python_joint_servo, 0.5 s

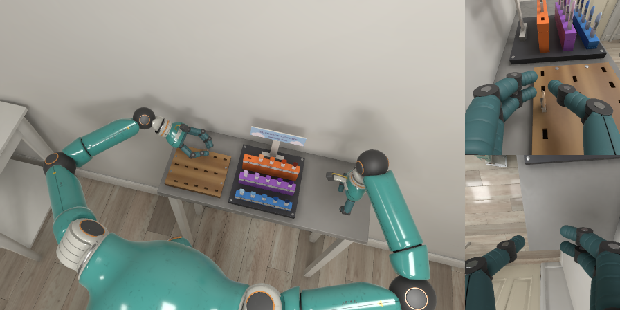R joints 110 95 -73 104 108 -97 29, 454 -371 180, 1 0 -100, 99 11 1, 44, tips 0 -31 145, 12 30 146, -12 31 147. L joints 60 63 -35 100 -62 54 -153, 521 98 70, 10 -87 -48, -99 -5 -11, 13, tips 0 16 145, 12 -14 146, -12 -15 147. Torso joints 426. Base. Camera -31 -174 1198, 44 14 -89, 34 -94 2
right.servo_j([1.921, 1.664, -1.275, 1.818, 1.881, -1.696, 0.514])
right.gripper.move(0.044)
right.move_thumb(0.000, -0.031, 0.145)
right.move_index(0.012, 0.030, 0.146)
right.move_middle(-0.012, 0.031, 0.147)
left.servo_j([1.049, 1.098, -0.615, 1.739, -1.073, 0.944, -2.663])
left.gripper.move(0.013)
left.move_thumb(0.000, 0.016, 0.145)
left.move_index(0.012, -0.014, 0.146)
left.move_middle(-0.012, -0.015, 0.147)
torso.move(0.426)
base.move(0.000, 0.000, 0.000)

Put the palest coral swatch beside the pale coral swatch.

right.servo_j([1.921, 1.663, -1.276, 1.818, 1.881, -1.696, 0.514])
right.gripper.move(0.045)
left.servo_j([1.009, 1.106, -0.620, 1.717, -1.047, 0.942, -2.735])
left.move_middle(-0.012, -0.014, 0.147)
